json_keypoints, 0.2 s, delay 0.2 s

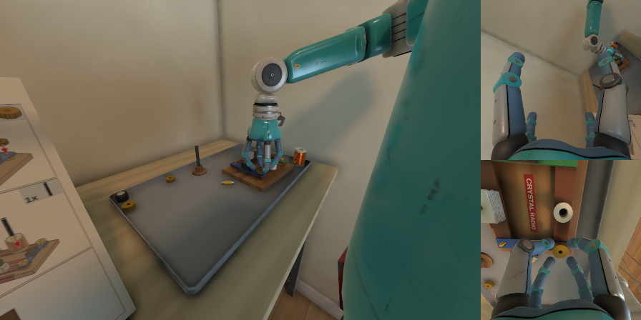R 332 -414 65, 0 0 -100, -70 71 0, 31, tips 0 -22 123, 22 0 123, 0 22 123, -23 0 123. L 339 -20 424, 28 -96 -7, -92 -25 -29, 126, tips 0 73 123, 73 0 123, 0 -73 123, -73 0 123. Base. Head -51 24. Camera 134 -72 254, 57 -71 -41, -78 -62 0
{"right": {"points": [332.1, -414.5, 185.2, 350.2, -432.5, 65.2, 314.3, -396.1, 65.2], "thumb": [0.0, -22.4, 123.0], "index": [21.9, 0.0, 122.8], "middle": [0.0, 22.1, 123.2], "ring": [-22.7, 0.0, 122.9]}, "left": {"points": [305.3, 95.4, 432.9, 271.2, -37.5, 402.9, 406.1, -1.6, 445.9], "thumb": [0.0, 72.7, 123.1], "index": [72.8, 0.0, 123.1], "middle": [0.0, -72.8, 123.1], "ring": [-72.8, 0.0, 123.1]}, "base": [0.0, 0.0, 0.000], "head": [-0.898, 0.418]}

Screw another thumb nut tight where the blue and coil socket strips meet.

{"right": {"points": [332.0, -413.3, 184.7, 357.5, -409.1, 64.8, 307.6, -418.3, 64.7], "thumb": [0.0, -21.8, 123.3], "index": [22.0, 0.0, 122.8], "middle": [0.0, 22.3, 122.8], "ring": [-22.2, 0.0, 122.4]}, "left": {"points": [305.4, 95.4, 432.8, 271.3, -37.6, 402.8, 406.2, -1.6, 445.9]}, "base": [-0.1, 0.0, 0.000], "head": [-0.896, 0.416]}
